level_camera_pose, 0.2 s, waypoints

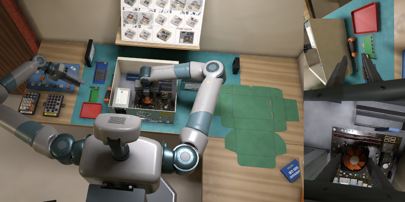R -43 1485 772, -1 100 0, 100 1 -9, 69. L -424 1409 831, 70 71 -7, -70 71 7, 40. Base. Camera 2401, -1 89 45, 100 1 0
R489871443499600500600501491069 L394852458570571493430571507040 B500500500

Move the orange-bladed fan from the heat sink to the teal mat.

R490858443500600500600499490059 L394852458570571493430571508040
